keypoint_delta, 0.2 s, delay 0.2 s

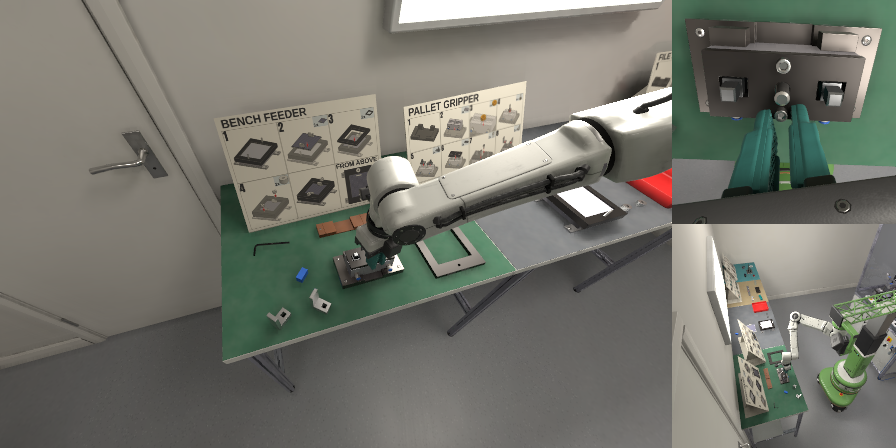R 91 497 303, 0 100 0, 87 0 50, 14. Base. Head -22 50. Camera 569, 0 77 64, 100 0 0

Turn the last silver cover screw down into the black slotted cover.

R503500504523500497479500501 E499499
